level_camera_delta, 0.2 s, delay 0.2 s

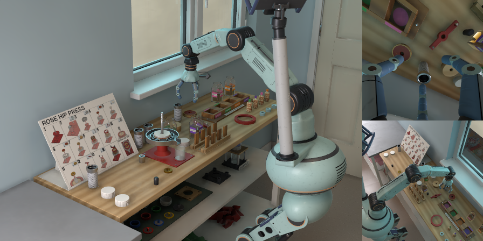R 54 904 2451, 0 100 -1, -57 -1 -82, 89, tips 0 -52 146, 45 26 146, -45 26 147. Base. Camera 1041, 0 39 92, 100 -1 0

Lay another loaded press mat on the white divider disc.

R505562572501506499501i500500500m500500500 B500500500
